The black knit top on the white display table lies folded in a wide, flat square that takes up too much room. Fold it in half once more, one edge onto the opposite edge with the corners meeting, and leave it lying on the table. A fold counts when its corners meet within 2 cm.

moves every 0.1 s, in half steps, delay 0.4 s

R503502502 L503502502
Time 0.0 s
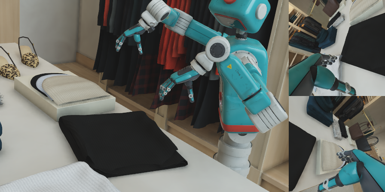C520 R497581570500600500400500508063t510492581i514569582m503570583r492570580l481569568e540561615 L532588488500600500600500492063t510508581i514431582m503430583r492430580l481431568e588589480

hold
Le480504500
Le474512501
Le474510501
Le476510502
Le476510502
Le476506502
Le475510504
Le471510506
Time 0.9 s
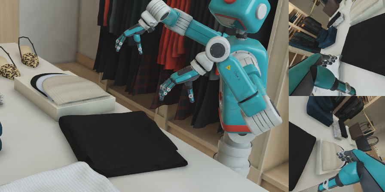C520 R497581570500600500400500508063t510492581i514569582m503570583r492570580l481569568e540562614 L532588488500600500600500492063t510508581i514431582m503430583r492430580l481431568e585591480

Le471510506
L493510517497506500500e474508506
L478520534496514499500e483502503
L463532555493526500500
L452542574490532500500
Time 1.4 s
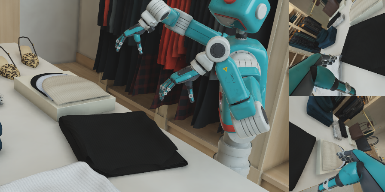C520 R497581570500600500400500508063t510492581i514569582m503570583r492570580l481569568e540561615 L532588488500600500600500492063t510508581i514431582m503430583r492430580l481431568e579596482

L446548582488536499500
L445550583488538499500
L455544569492532501500e488422489
L470534548494522501500e480454498
L479526536497516500500e463504510
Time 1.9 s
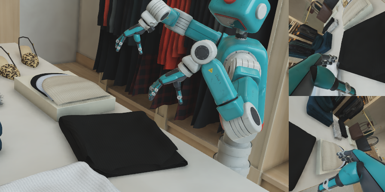C520 R497581570500600500400500508063t510492581i514569582m503570583r492570580l481569568e540561615 L524593499500600495597499476063t510508581i514431582m503430583r492430580l481431568e575597483

L480524535496516499500
L472530546494522498500
L459540564490528500500
L448546579490534500500
L446548582490536500500
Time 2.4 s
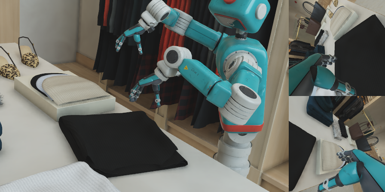C520 R497581570500600500400500508063t510492581i514569582m503570583r492570580l481569568e540561614 L513603514499599487588495454063t510508581i514431582m503430583r492430580l481431568e570586482

L446550582488536499500
L446550582488536499500
L446550582490534500500
L446548582492530501500
L449546577492528501500
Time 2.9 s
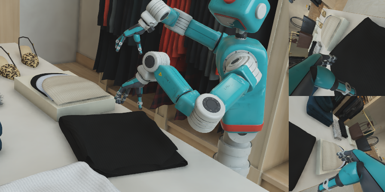C520 R497581570500600500400500508063t510492581i514569582m503570583r492570580l481569568e540561615 L501613530496598481574490433063t510508581i514431582m503430583r492430580l481431568e552599494

L454542568493524500500
L462536556494520501500
L474526543496514502500
L486518527497510500500
L496508512
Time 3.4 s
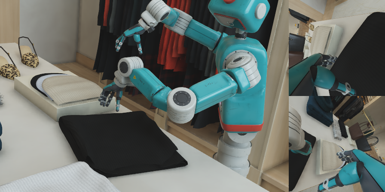C520 R497581570500600500400500508063t510492581i514569582m503570583r492570580l481569568e540561614 L486625551490596473551482416063t510508581i514431582m503430583r492430580l481431568e539603514

hold
L503500500
L503502500
hold
hold
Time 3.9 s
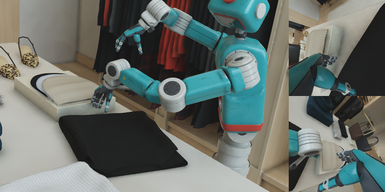C520 R497581570500600500400500508063t510492581i514569582m503570583r492570580l481569568e540561614 L479631561486595471540479411063t510508581i514431582m503430583r492430580l481431568e535601527

hold
hold
L507502500
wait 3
L503520500t500495501i500505501m500505500r500505500l500504502
L502538497
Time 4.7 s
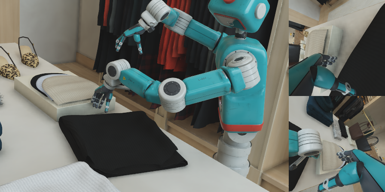C520 R497581570500600500400500508063t510492581i514569582m503570583r492570580l481569568e540561614 L480631561486595472540479411063t510508581i514431582m503430583r492430580l481431568e535601527

L504540498t500494500i500506500m500505500r500505500
L503530500t500495500i500504500m500505500r500505500
L504520501t500496500i500504500m500505500r500505500l500505502
L504512501t500495500i500504500m500505500r500505500l500512503
Lt500495500i500504500m500505500r500505500
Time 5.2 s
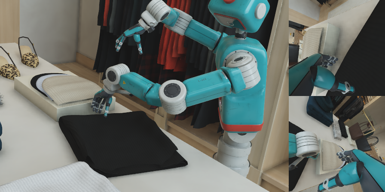C520 R497581570500600500400500508063t510492581i514569582m503570583r492570580l481569568e540561614 L480636560487595472540479411058t510503582i514435583m503435583r492434580l481435569e535602527

Lt500495500i500504500m500505500r500505500
Lt500495500i500504500m500505500r500505500l500504500
Lt500496500i500504500m500505500r500505500l500504500
Lt500496500i500504500m500505500r500505500
Lt500496500i500505500m500505500r500505500l500504500
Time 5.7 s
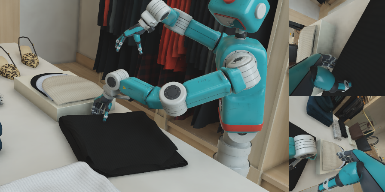C520 R497581570500600500400500508063t510492581i514569582m503570583r492570580l481569568e540561614 L480640560486595472540479411044t510496582i514442583m503442583r492442580l481446572e536604527

Lt500496500i500505500m500505500r500505500l501504500
Lt500496500i500506500m500505500r500505500l501505500
Lt500495500i500506500m500505500r500505500l500505500
Lt500495500i500506500m500505500r500505500l500506500
Lt500495500i500506500m500505500r500505500l500506500
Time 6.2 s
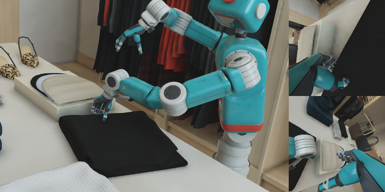C520 R497581570500600500400500508063t510492581i514569582m503570583r492570580l481569568e540561614 L480640560486595472540479411030t510490582i514449583m503450583r492450580l481452572e536604527

Lt500495500i500506500m500505500r500505500l500506500
Lt500495500i500506500m500505500r500505500l500506500
Lt500495500i500507500m500505500r500505500l500506499
Lt500494500i500507500m500505500r500505500l501506499
Lt500493499i500508498m500506499r500505500l501505500
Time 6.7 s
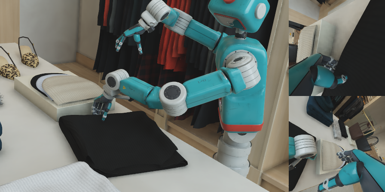C520 R497581570500600500400500508063t510492581i514569582m503570583r492570580l481569568e540561614 L480640560486595472540479411015t510483582i514458583m503458583r492458580l482461573e536604527

Lt500492499i500508497m500506499r500505500
Lt500494499m500506499r500505500
Lt500495499i499502500m500506500r500505500
Lt500490498i499504499m500502499
Lt501483495i499507497m500503497
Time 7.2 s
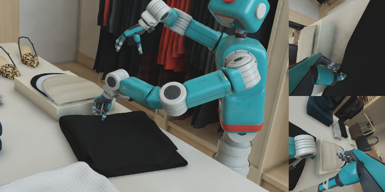C520 R497581570500600500400500508063t510492581i514569582m503570583r492570580l481569568e540561614 L480639560486595472540479411005t510480583i514466583m503465583r492466581l481469573e536604527

Lt502478493i499510496m501504497
Lt502478492i498511495m501505497
L503498500
L505480496
L509456491502498501500
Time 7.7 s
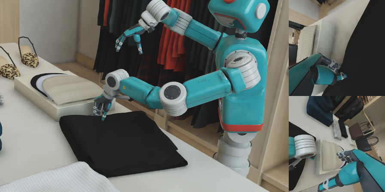C520 R497581570500600500400500508063t510492581i514569582m503570583r492570580l481569568e540561614 L480639560486595472540479411003t510480583i515467583m502467583r491470581l482470572e536604527

L512432479506498505500
L519420467511500505500
L526418454515500506500
L530422445519500508500
L532430435522500511500
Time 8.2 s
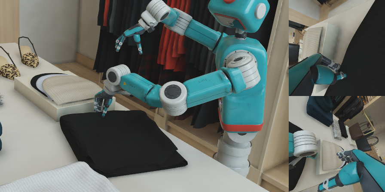C520 R497581570500600500400500508063t510492581i514569582m503570583r492570580l481569568e540561614 L480633559486595472541480411002t510479583i514467583m503467583r491470581l482470572e536603525

L536440427523500512500
L541452419528500513500
L545466414531500512500
L544478411532500513500
L544486408533500516500
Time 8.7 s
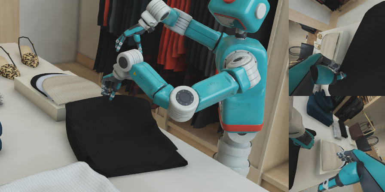C520 R497581570500600500400500508063t510492581i514569582m503570583r492570580l481569568e540561614 L486613545479597488542498409002t510479583i514467583m503467583r491470581l482470572e540600510

L544498408531500515500
L546508410529500514500
L544520411528500513500
L544530411528500513500
L545538414525500510500
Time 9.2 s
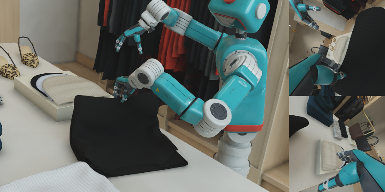C520 R497581570500600500400500508063t510492581i514569582m503570583r492570580l481569568e540561614 L496606522466593515540529413002t510479583i514467583m503467583r491470581l482470572e558601491

L544546418520498510500
L541556423517500507500
L536564430515500506500
L529564442509500504500
L524562456506500502500
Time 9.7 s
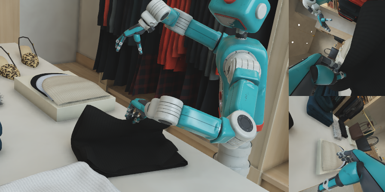C520 R497581570500600500400500508063t510492581i514569582m503570583r492570580l481569568e540561615 L507612499456582536535553423002t510479583i514467583m503467583r491470581l482470572e574606487

L518550471
L513536485
L508520496
L504508501
hold
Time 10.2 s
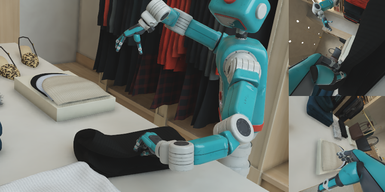C520 R497581570500600500400500508063t510492581i514569582m503570583r492570580l481569568e540561615 L514627484452576544533562429002t510479583i514467583m503467583r491470581l482470572e573608488

hold
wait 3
L502500504
hold
hold
hold
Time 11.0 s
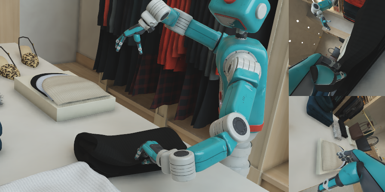C520 R497581570500600500400500508063t510492581i514569582m503570583r492570580l481569568e540561615 L515630482453576544533562429002t510479583i514467583m503467583r491470581l482470572e570608489

L503502502t502482494i499510496m500503498r500500499l500499500
L503504502t501492497i500500499m500496499r499492501l497492501
L503504502t500504499i501489501m500488500r500485500l498484501
L504504501t500508499i500486500m500489499r501485499l499483500
L504502498t500509499i500485499m500490499r501491499l500487499
L506496495t500506500i500490499m500495500r501494499l501493498
L510484490t500502500i500497499
L509472487497498500500l500498499
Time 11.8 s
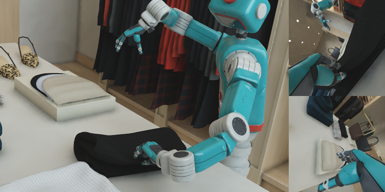C520 R497581570500600500400500508063t510492581i514569582m503570583r492570580l481569568e540561615 L515631482453576544533562429009t510480582i514462584m503459583r491460581l481461574e570608489

L495460494487490498500
L479452505475482497500i500501500
L468454514471476496500e533488485
L461462516470474498500
L457474516470476498500
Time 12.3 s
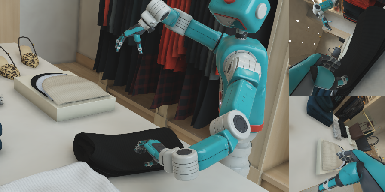C520 R497581570500600500400500508063t510492581i514569582m503570583r492570580l481569568e540561615 L516627479452577542534561428025t510487582i514451583m503452583r492451580l482451572e570606488

L452484515470476498500
L448490514470476498500
L444494516470476498500
L438496517471474496500
L438502514472476497500
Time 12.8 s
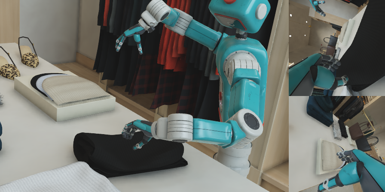C520 R497581570500600500400500508063t510492581i514569582m503570583r492570580l481569568e540561615 L505618481450586510552539424025t510487582i514452583m503452583r492451580l482450572e577603485

L449526503481484499500
L463550493
L472562487
L475560487
L479550492
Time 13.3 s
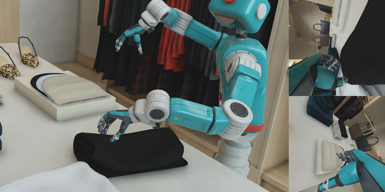C520 R497581570500600500400500508063t510492581i514569582m503570583r492570580l481569568e540561615 L489617483454586477568518429025t510487582i514452583m503452583r492451580l482450572e569598484

L485538497
L492524497
L498512499
L502484501t502500500
L503456502
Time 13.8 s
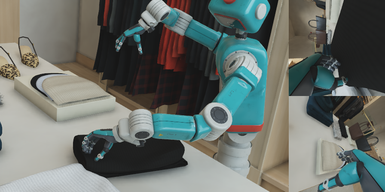C520 R497581570500600500400500508063t510492581i514569582m503570583r492570580l481569568e540561615 L481631480454586476569517430025t509487582i514452583m503452583r492451580l482450572e559604492

L511434505
L525426513500502500500
L557450527503508490500t499500500
L585480537506516477500
L597498543508520471500
